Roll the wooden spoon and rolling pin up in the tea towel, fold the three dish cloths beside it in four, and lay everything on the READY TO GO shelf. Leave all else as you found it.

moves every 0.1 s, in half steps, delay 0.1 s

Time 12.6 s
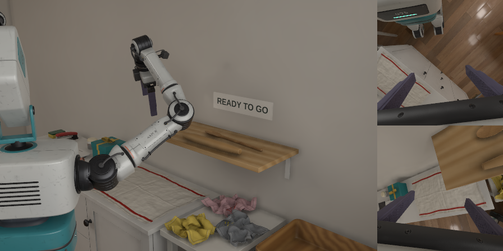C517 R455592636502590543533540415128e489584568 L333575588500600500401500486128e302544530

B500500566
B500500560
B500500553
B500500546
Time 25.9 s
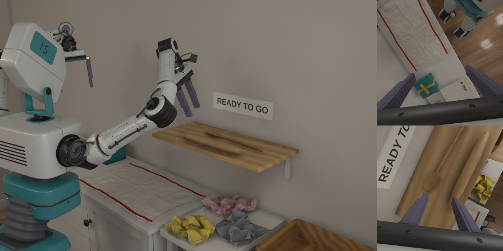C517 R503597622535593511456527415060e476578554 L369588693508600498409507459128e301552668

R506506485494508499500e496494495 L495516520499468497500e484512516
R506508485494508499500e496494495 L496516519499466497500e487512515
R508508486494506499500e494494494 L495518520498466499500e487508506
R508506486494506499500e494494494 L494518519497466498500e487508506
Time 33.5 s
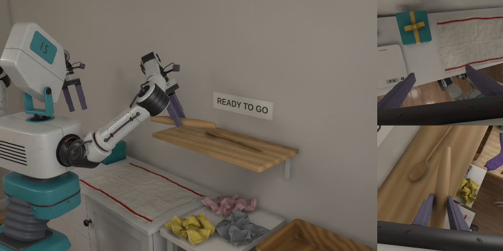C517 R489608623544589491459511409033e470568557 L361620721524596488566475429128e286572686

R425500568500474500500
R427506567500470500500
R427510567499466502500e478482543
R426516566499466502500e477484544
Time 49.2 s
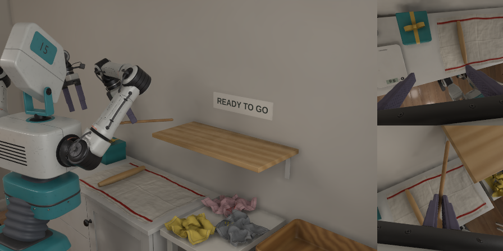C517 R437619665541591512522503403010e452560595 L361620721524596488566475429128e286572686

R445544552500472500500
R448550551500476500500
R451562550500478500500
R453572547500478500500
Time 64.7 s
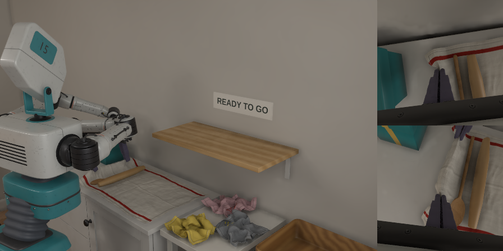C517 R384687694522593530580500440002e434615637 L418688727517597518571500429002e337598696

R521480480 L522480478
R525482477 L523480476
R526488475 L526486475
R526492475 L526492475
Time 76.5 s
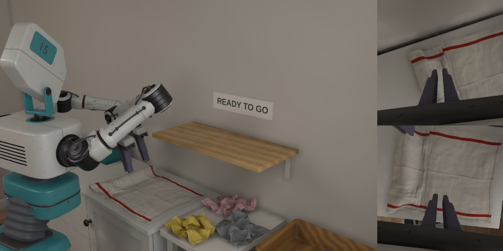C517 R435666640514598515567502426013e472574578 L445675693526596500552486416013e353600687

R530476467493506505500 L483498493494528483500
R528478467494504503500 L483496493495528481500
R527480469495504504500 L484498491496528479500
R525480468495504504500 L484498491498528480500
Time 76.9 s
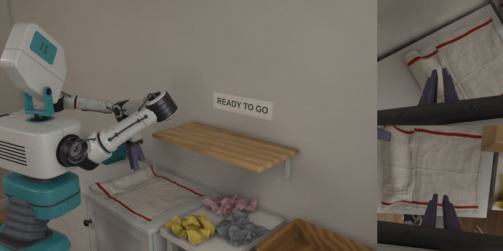C517 R442660632510599510563501423013e476578565 L441674692538592490532477408013e341602695

R522480469 L485498489498528480500
R520482472495502501500e514528471 L484498488496528479500
R519484474494504503500 L482498487495528481500
R518486476495504504500 L485498487495528481500
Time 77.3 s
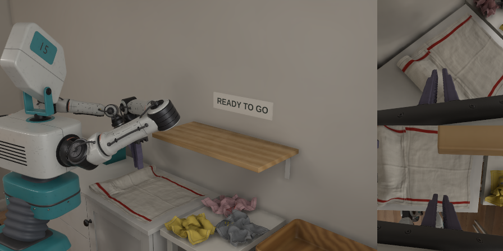C517 R447656626507600507562501421013e479583556 L438674690548585479508472404013e330608701

R516488477495502504500 L486498485496528479500
R512490479495502504500 L484496484496528479500
R510492483495504504500 L486496485498528480500
R511492485495504504500 L487496483498528480500
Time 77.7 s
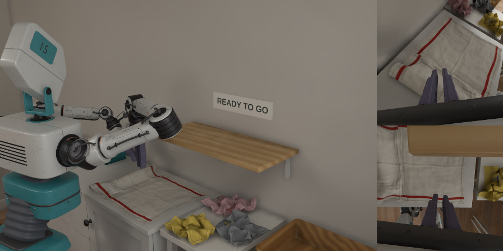C517 R450653621503600503560501420013e480587550 L434673687555576465483470406013e322617703

R510496487495502504500 L488496484496528479500
R508498491496502502500 L490498485497526477500
R507500492497502501500 L492502486499522474500
R506500494 L493504484498520471500
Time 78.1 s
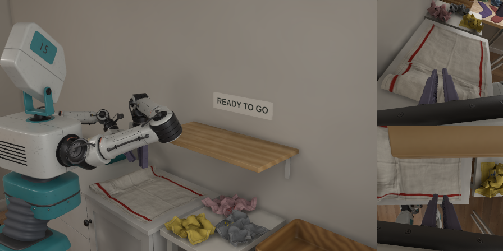C517 R452652618500600500558500419013e480589548 L431672683558566452460472413013e318625704

R505500496 L493510484499518469500
R505500496 L495516485499516469500
R503500495 L497520485499516469500
R502500497 L497522485499516469500
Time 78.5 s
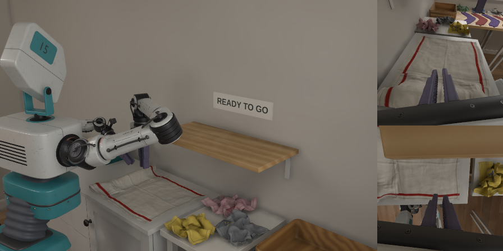C517 R453652617500600500558500418013e481590547 L430674680564552443443483420013e313636702

R504500498 L498522483500514472500
L499520486500512475500
L500514488501510482500
L500510493500506488500
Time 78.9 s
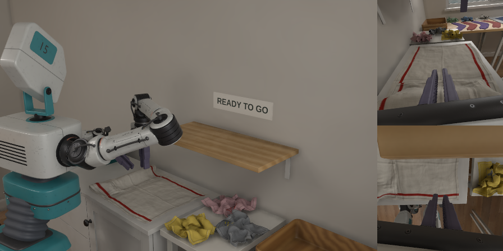C517 R454652616500600500558500418013e481591546 L429679677567538436432496427013e312648699

L500504496500504493500
L498502499
hold
hold
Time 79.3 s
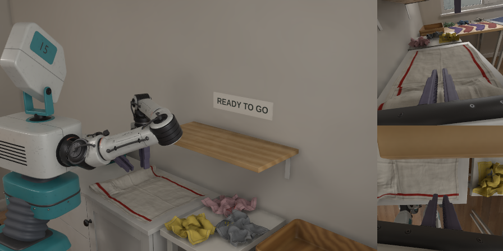C517 R454652616500600500558500418013e481591546 L429680676567534434430500429013e313651697

L500504500500500500540
L500508500500500500540
L500512500502500501540
L500512500502500501540
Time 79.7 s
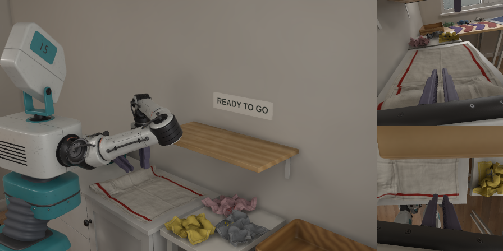C517 R454652616501600500558500418013e481591546 L429681676567534434430500429013e313651697

L500514500500500500540
L500516500500500500540
L500514500500500500540
L500514500499500502540
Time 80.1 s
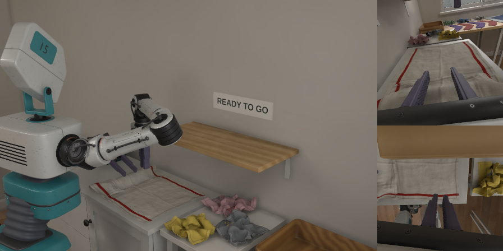C517 R454652616501600500558500418013e481591546 L429684676567534434430500429066e313652697

L500512500499500502524
L500508500
L500504500
hold
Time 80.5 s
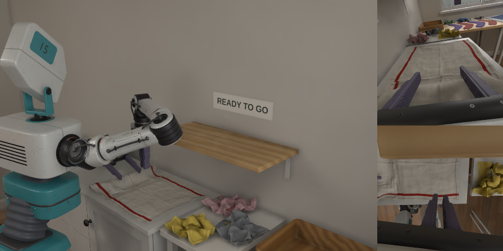C517 R454652616501600500558500418013e481591546 L429686676566534434429499429100e314653696

hold
L499502502
hold
L499502502
L500502500
L500502500
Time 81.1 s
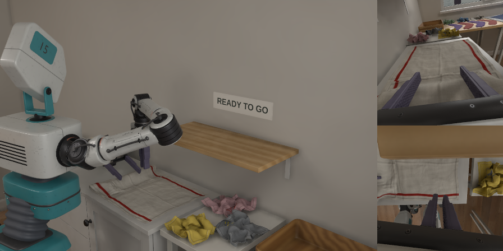C517 R454652616501600500558500418013e481591546 L429687676566534434430499429100e314653696

L500502500
hold
hold
hold
L502502497
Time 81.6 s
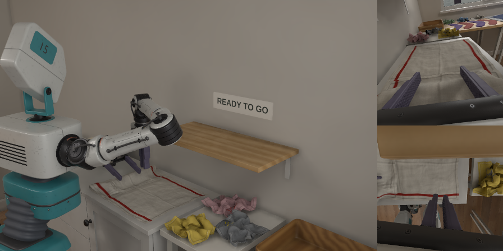C517 R454652616501600500558500418013e481591546 L429687676566534434430499429100e314653696

L507504492
L510508490
L512508491
L511508488
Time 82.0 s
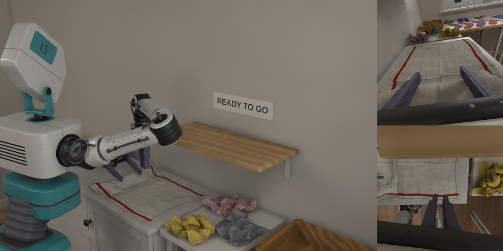C517 R454652616500600500558500418013e481591546 L431688674566534434429499429100e315654695

L511508488
L511508488
L511508488
L511508488
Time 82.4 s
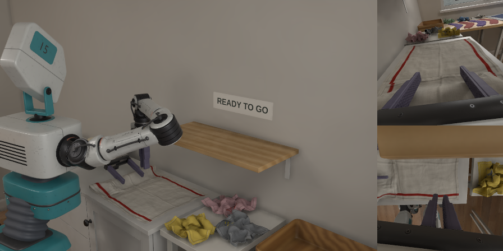C517 R454652616501600500558500418013e481591546 L433690672566534434429499429100e317655695

L510508490
L509506492
hold
hold
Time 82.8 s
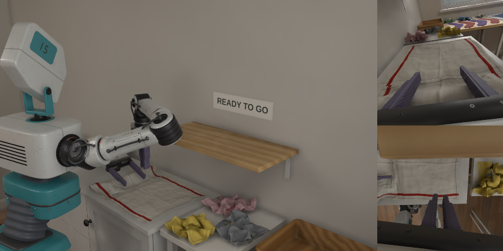C517 R454652616501600500558500418013e481591546 L435691670566534434429499429100e319656694

hold
L499500502
L499502502
L499504502
hold
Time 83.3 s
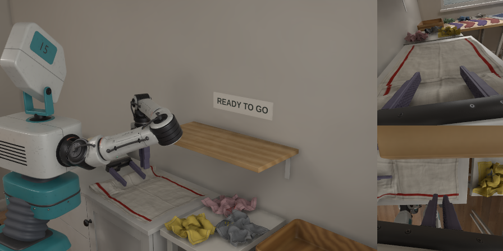C517 R454652616501600500558500418013e481591546 L435692670566534434430499429100e319656694

L500502500
L500504500
hold
L497504501
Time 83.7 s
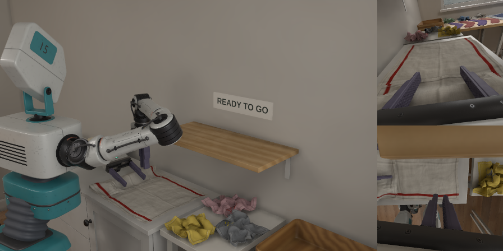C517 R454652616501600500558500418013e481591546 L435692670567534434430499429100e319656693

hold
hold
L499506502
hold
hold
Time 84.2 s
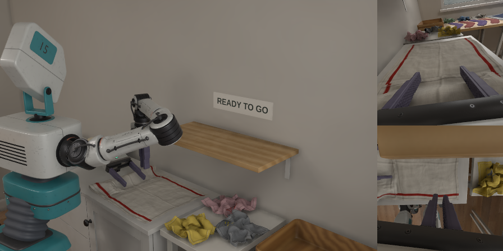C517 R454652616501600500558500418013e481591546 L435692670566534434430499429100e319656693

L500506500
L502506497
L506508494
L508508491
L508510491
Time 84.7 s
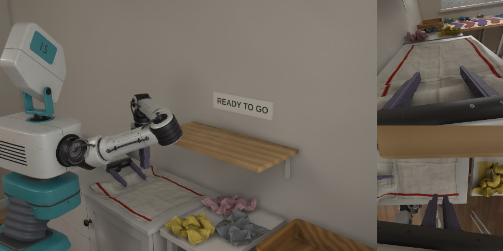C517 R454652616501600500558500418013e481591546 L436693669566534434430499429100e320657693

L508510491
L509510492
L509510492
L507510492
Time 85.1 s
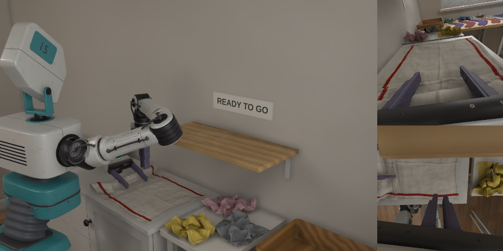C517 R454652616501600500558500418013e481591546 L438693667566534434430499429100e322657693

L507510492
L508510491
L508510491
L508510491
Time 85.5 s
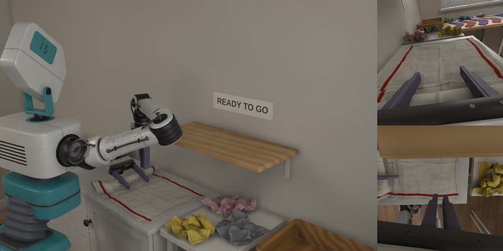C517 R454652616501600500558500418013e481591546 L440694665566535434430499429100e323657692

L507510492501500498500
L507510492
hold
L501508498
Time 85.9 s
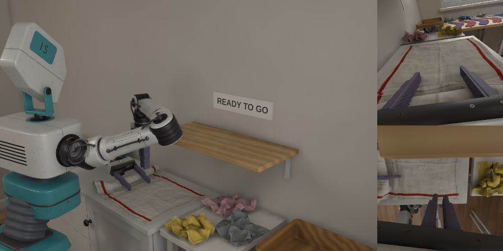C517 R454652616501600500558500418013e481591546 L441694664566535434429499429100e325658691

L500508500
hold
hold
hold
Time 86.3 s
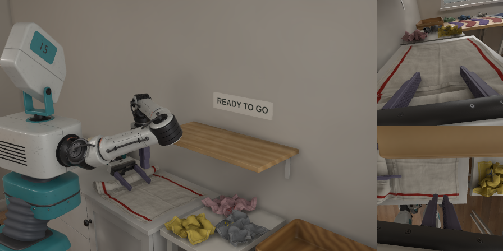C517 R454652616501600500558500418013e481591546 L442694664566535434429499429100e325658691

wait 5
L499494502
L496486502502500497500
L495474504501500494500
L491468508
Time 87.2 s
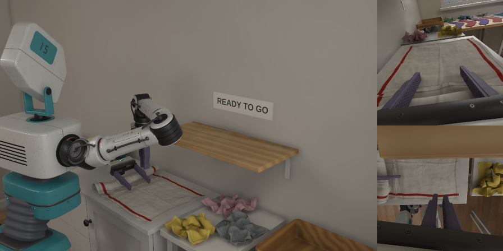C517 R454652616500600500558500418013e481591546 L441693664566535434430500429100e324657692

L481470517
L473474524
L470480529
L469486531
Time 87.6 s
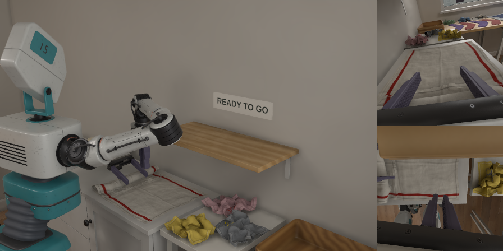C517 R454652616500600500558500418013e481591546 L437687667567534434430501429100e320655694

L472498528
L479508520
L486518513
L491522508
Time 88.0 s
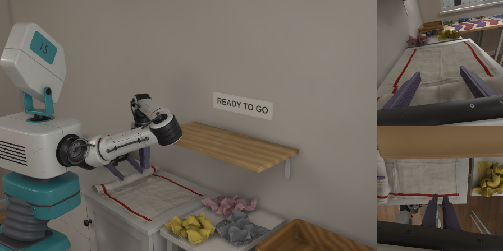C517 R454652616500600500558500418013e481591546 L432686673567534434429501429100e315654695

L496516502
hold
hold
hold
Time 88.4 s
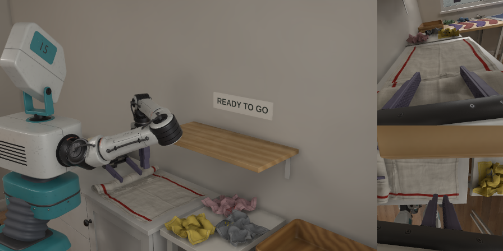C517 R454652616501600500558500418013e481591546 L431689674567534434429501429100e315655695

L499504502
hold
hold
hold
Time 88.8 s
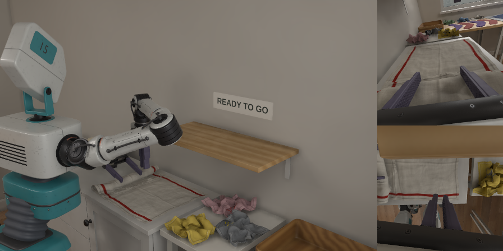C517 R454652616501600500558500418013e481591546 L430689674567533434429501429100e315655695

L499506502
hold
hold
L500506500
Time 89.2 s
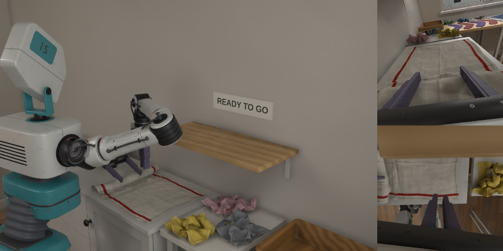C517 R454652616501600500558500418013e481591546 L430689674567533434429500429100e315655695

hold
hold
L504506498
L508508493
L510510490
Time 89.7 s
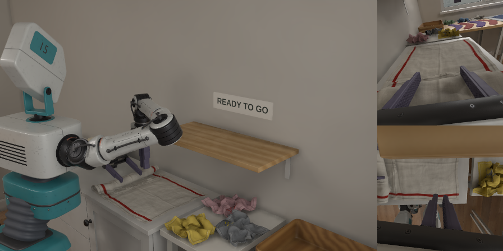C517 R454652616501600500558500418013e481591546 L431689674567533434429500429100e315655695

L510510490
L510512490
L511512488
L511512488
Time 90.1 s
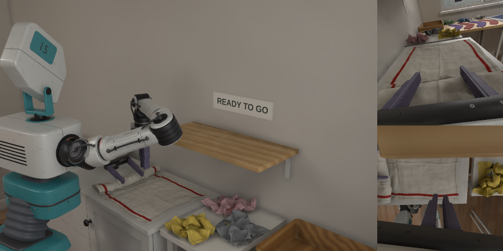C517 R454652616501600500558500418013e481591546 L433689672567533433429500429100e317656694

L511514488
L511514488
L511514488
L511514488
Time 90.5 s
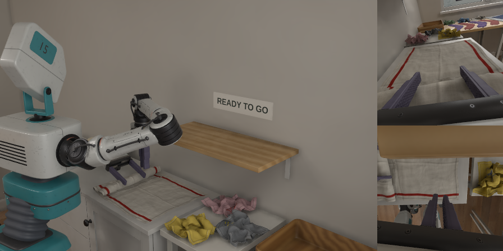C517 R454652616501600500558500418013e481591546 L436690669567533433429500429100e319657693

L511514488
L511514488
L511514488
L511514488
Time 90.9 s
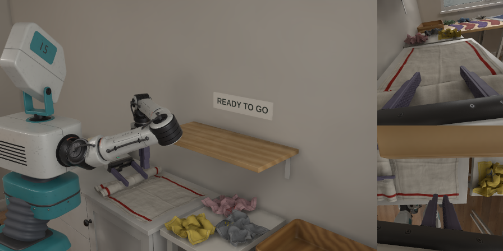C517 R454652616501600500558500418013e481591546 L438690667567533433429500429100e321657693

L511514488
L511514488
L510514487
L510514487
